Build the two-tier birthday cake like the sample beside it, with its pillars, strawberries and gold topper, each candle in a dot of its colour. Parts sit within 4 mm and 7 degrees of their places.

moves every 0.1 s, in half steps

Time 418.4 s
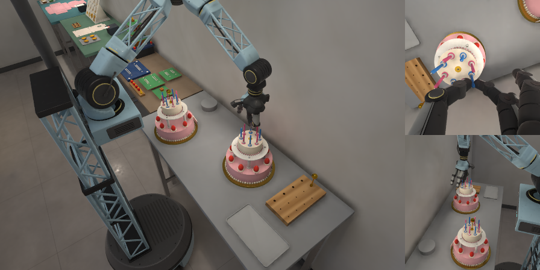C544 R545700479499600508481492598002t500487675i530595676m500512677r470595676e471566533

R500510500
R500506500
hold
hold
hold
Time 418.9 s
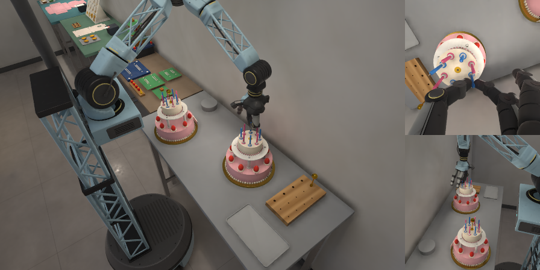C544 R545702479499600508481492598003t500487676i530595676m500513678r470595676e471567533

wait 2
Rt500504499m500494498
Rt500499500m500499500
Rm500501500
hold
Rt500499499m500501499
hold
Rt500494500i500502499m500505500r500502499
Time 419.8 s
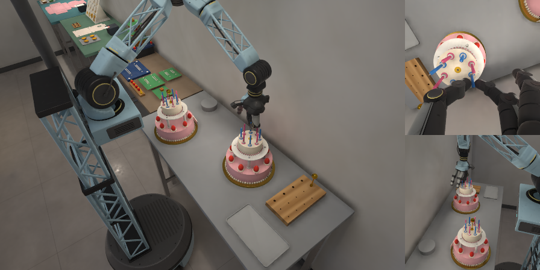C544 R545702479499600508481492598006t500485675i530595676m500515677r470595676e471567533

Rt500490500i500516492m500509500r500515492
Rt500488501i500517491m500511501r500517491
Rt500487501i500516490m500512501r500516490
Rt500491500i500512491m500507500r500515489
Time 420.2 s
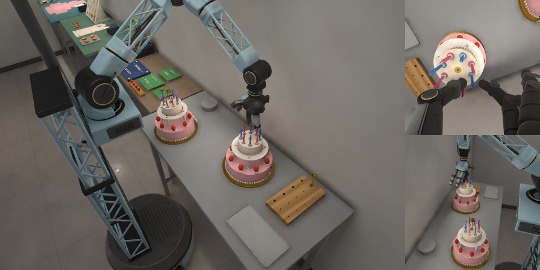C544 R545702479499600508481492598029t500474676i530611668m500525678r470611668e471567533

Ri500512490m500504500r500513490
Ri500510492
Rt500499500r500505496
hold
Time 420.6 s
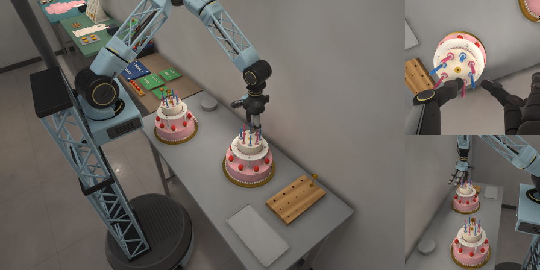C544 R545702479499600508481492598037t500469676i530624657m500529678r470624657e471567533

hold
R500492500
R500476500
R504458495
R514446488502498501500
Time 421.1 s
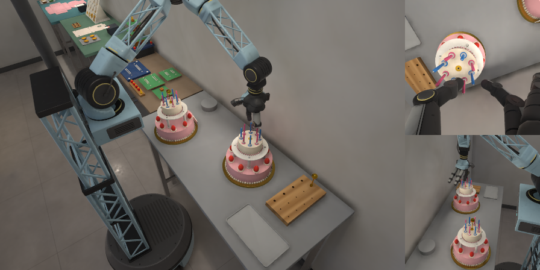C544 R545697479499600508481492598037t500468676i530624657m500529678r470625657e469565533

R537454473
R567476451500496500500
R586504438500494500500
R593520433500492500500
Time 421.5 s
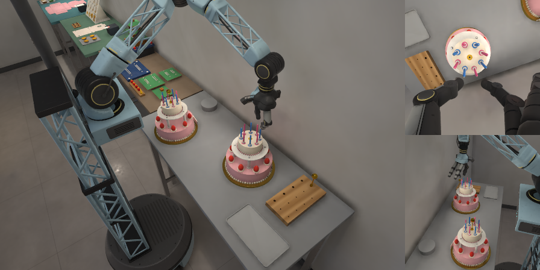C544 R554691472498600508479491597038t500468676i530624657m500529678r470625657e476568527

R591530432500492500500
R590534433501494498500
R590540436500494497500
R589544435500494497500
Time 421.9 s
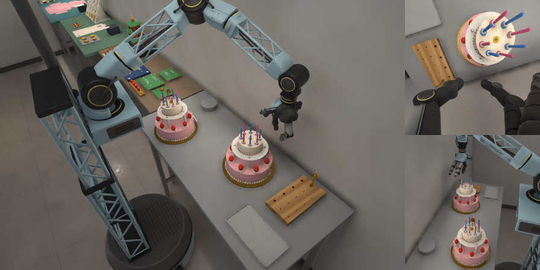C544 R572697459497600508474491596038t500468676i530624657m500529678r470625657e491582514

R588550437500494497500
R585552437501494498500
R585554437500494497500
R584558438501494496500
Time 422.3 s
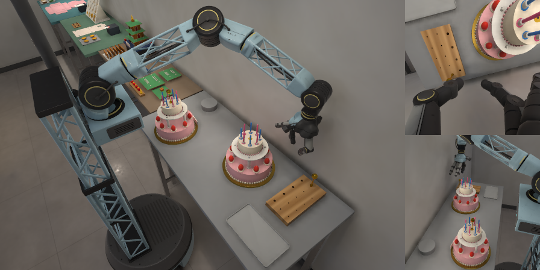C544 R592708445496600508470491595038t500468676i530624657m500529678r470625657e504599499

R582564444501494496500
R579570445500494497500
R568570452500494497500
R550568465
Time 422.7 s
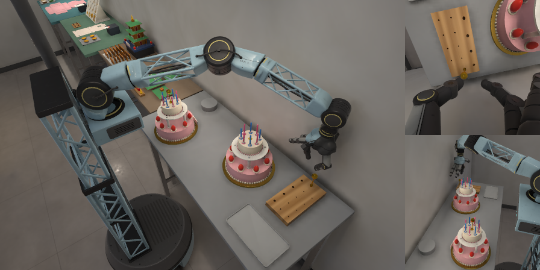C544 R607721434495600507465492593038t500468676i530624657m500529678r470625657e511620480

R529554479
R513538493
R506522499
hold
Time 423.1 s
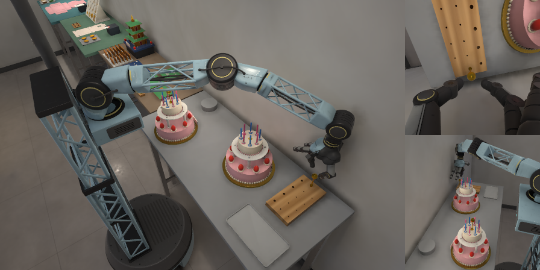C544 R611730431496600508465492593038t500468676i530624657m500529678r470625657e512629473

hold
hold
hold
hold
R500514500
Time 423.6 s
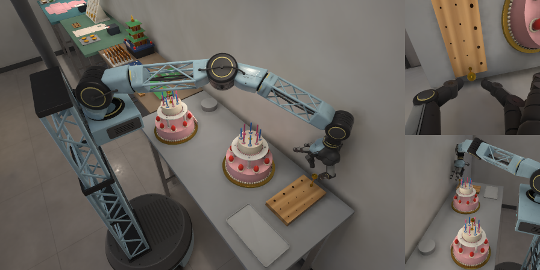C544 R611730431497600508465492593038t500468676i530624657m500529678r470625657e512629473

R499530502
R499542502
R502540501
R500530500
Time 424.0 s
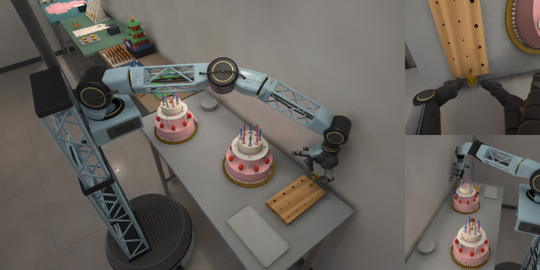C544 R611737431497600508465492593038t500468676i530624657m500529678r470625657e512634472

R500520500
R500508500
hold
hold
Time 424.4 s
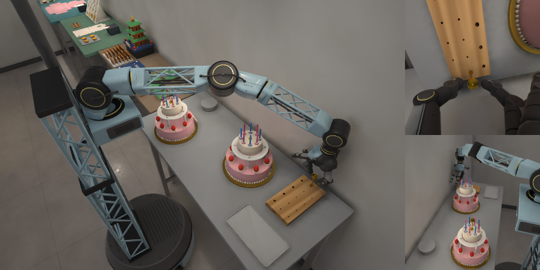C544 R611740431497600508465492593038t500468676i530624657m500529678r470625657e513636471

hold
hold
R499500502t500503500m500497500
Rt500505500m500495500
hold
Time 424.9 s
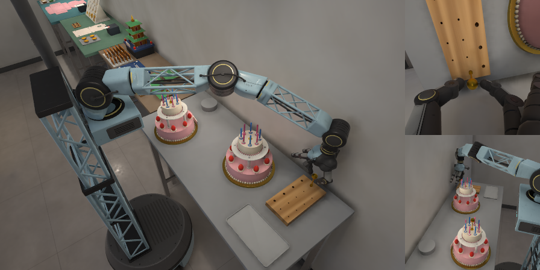C544 R611740431497600508465492593033t500471676i530624657m500527678r470625657e513635472

Rt500505500m500495500
Rt500505500m500495500
Rt500505500m500495500
Rt500505500m500495500
Rt500501500i500499501m500497499r500499501
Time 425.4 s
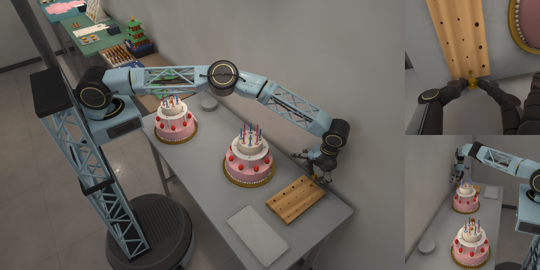C544 R611740431497600508465492593022t500476676i530624657m500522678r470625657e513635472

Rt500501499i500496503m500496498r500494505
Rt500503499i500495504m500493498r500493506
R500490500t500504499i500494505m500494499r500492506
R500474500i500492506m500495499r500493505
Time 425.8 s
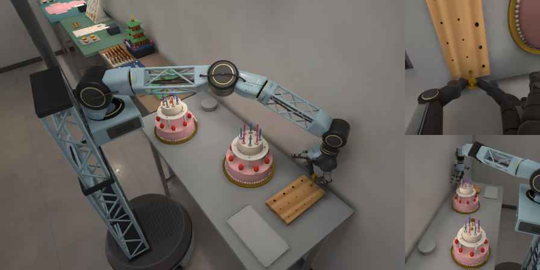C544 R611739431497600508465492593022t500476676i530619661m500521678r470618662e513635472

R493450505r500494505e498452516
R480428512
R463412522i500497502r500496502
R447404529500502500500i500497502r500501499
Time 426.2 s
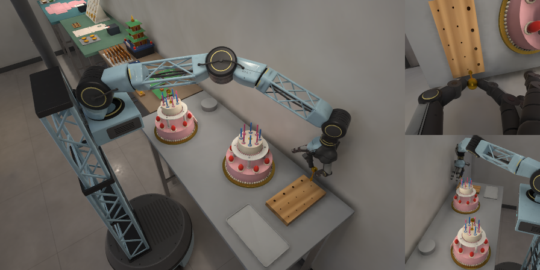C544 R607727433498600508465492593021t500476676i530613666m500521678r470612667e511621479

R436402536500504500500r500501499
R430404537500504503500r500499500
R428406540500504503500
R428410540
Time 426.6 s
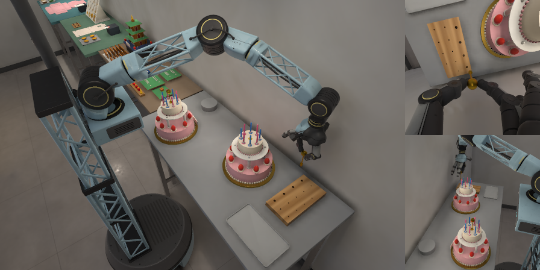C544 R594708440498600509467491594021t500476676i530611668m500521678r470610668e505599495

R426412543499504502500
R423414544498504503500e443408560
R420416544499504504500
R420418544499504504500
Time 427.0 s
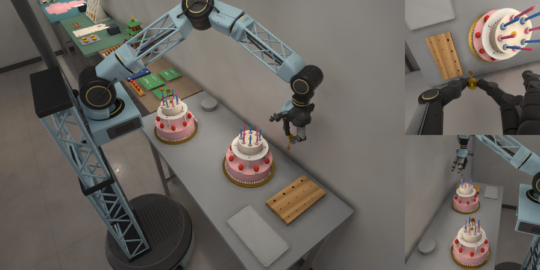C544 R579691449499600508470492595021t500476676i530611668m500521678r470610667e493579507

R416424546500504503500
R413430549500504503500
R407438551500504503500
R404450552500506503500
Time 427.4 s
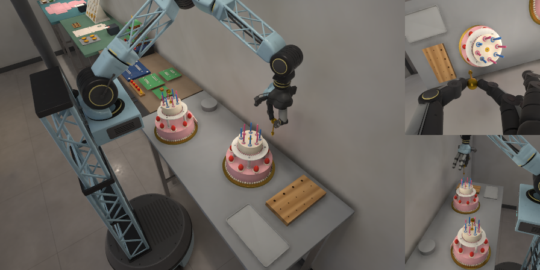C544 R562677459499600509472491596021t500476676i530611668m500521678r470610667e477563518

R405482553499506502500
R416524549
R436560536499502504500
R464576520
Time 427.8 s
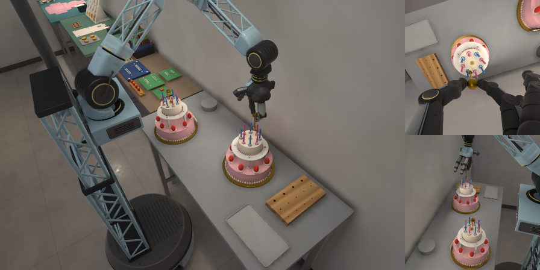C544 R545679468499600508475492597021t500476676i530611668m500521678r470610667e466556526

R485566506500502503500
R497546500
R497522500
R500508500
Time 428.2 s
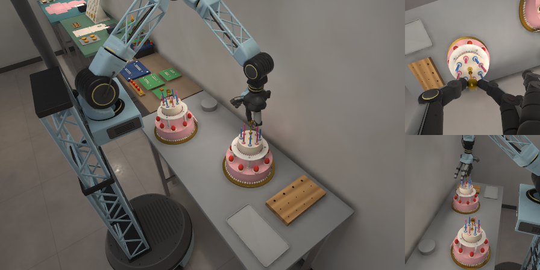C544 R543689469498600508476491597021t500476676i530611668m500521678r470610667e469560527

R500502500
hold
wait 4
R500502500
R501506498502500501500
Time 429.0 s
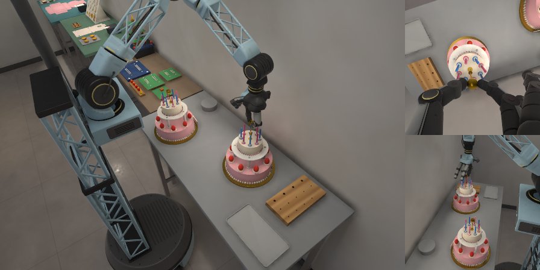C544 R543690469498600508476491597021t500476676i530611668m500521678r470610667e469560527

R500508497
R500510497502500501500
R500510500
R499510502
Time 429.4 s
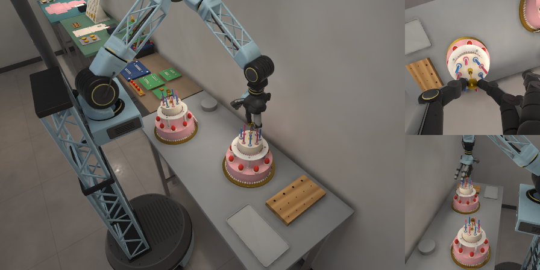C544 R543692469497600509476490597021t500476676i530611668m500521678r470610667e471561527

R500510500
R498510499
R498510499
R500510500
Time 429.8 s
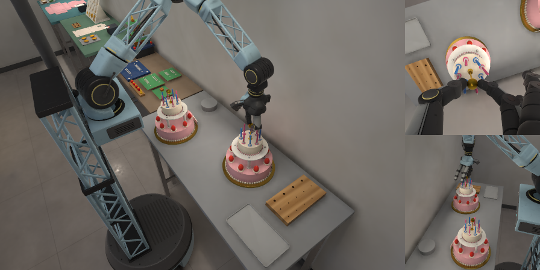C544 R543694469497600509476490597021t500476676i530611668m500521678r470610667e471562527

R500510500
R500508500
R500506500
hold
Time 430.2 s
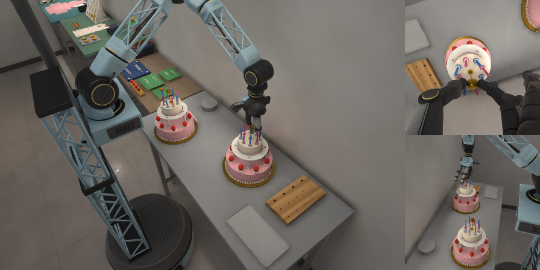C544 R543695469497600509476490597021t500476676i530611668m500521678r470610667e472563527

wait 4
Rt500502499m500497499
Rt500499500m500499500
Rm500501500
Rt500499500
Rt500499500m500501500
Rt500498500m500501500
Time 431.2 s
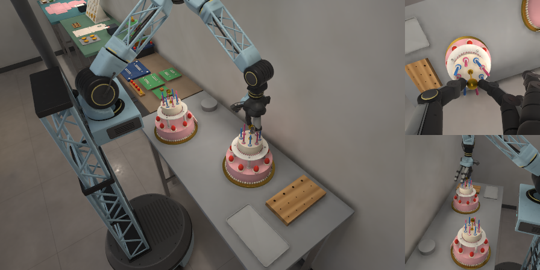C544 R543695469497600509476490597025t500475676i530611668m500522679r470610667e472563527

Rt500495500i500501499m500506500r500501499
Rt500495500i500507495r500507495
Rt500497500i500510492r500509494
Ri500510492m500501500r500508494
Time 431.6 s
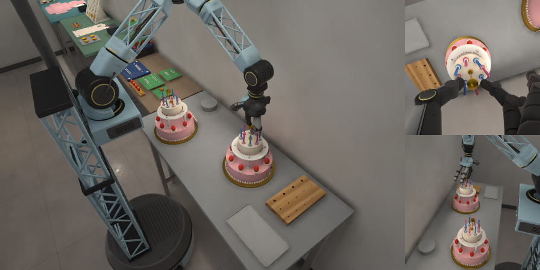C544 R543695469497600509476490597034t500470676i530618662m500528679r470617663e472563527

Ri500507494r500507495
Ri500505497r500506495
R500492500i500503498
R500478500
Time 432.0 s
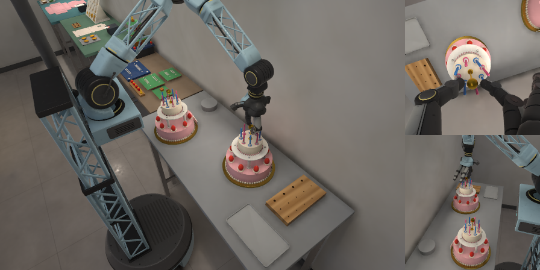C544 R543695469497600509476490597034t500470676i530624657m500528679r470624658e472563527

R500454500r500501499
R498426499
R498408499r500501500
R500400500
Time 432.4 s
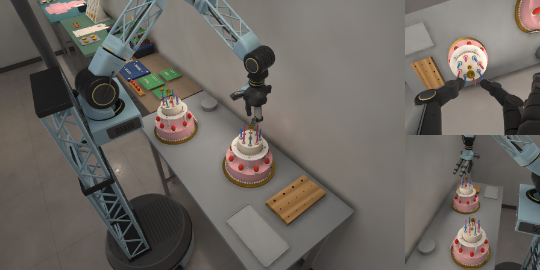C544 R543680469498600509476490597034t500470676i530624657m500528679r470625656e466557527

R500406500
R502420501
R500440500
R500462500
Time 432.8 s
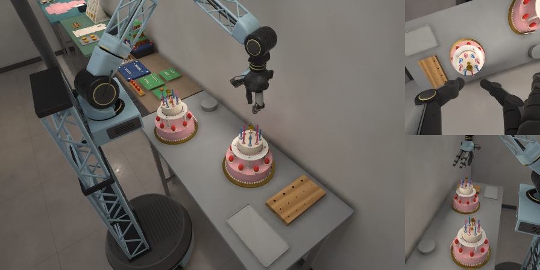C544 R543665469497600509476490597034t500470676i530624657m500528679r470625657e459550526

R500480500
hold
hold
hold
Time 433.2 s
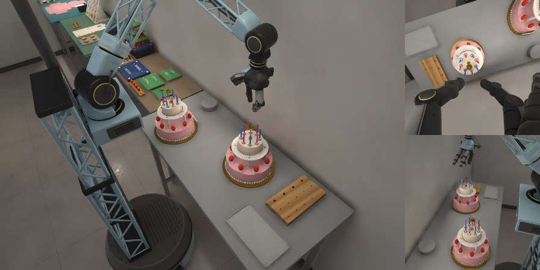C544 R543663469497600509476490597034t500470676i530624657m500528679r470625657e459549525

hold
hold
hold
hold
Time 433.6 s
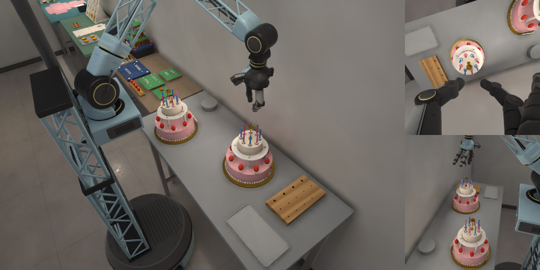C544 R543663469497600509476490597034t500470676i530624657m500528679r470625657e459549525

hold
hold
hold
hold
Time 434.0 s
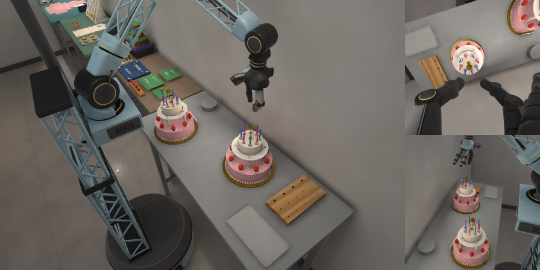C544 R543663469497600509476490597034t500470676i530624657m500528679r470625657e459549525

done
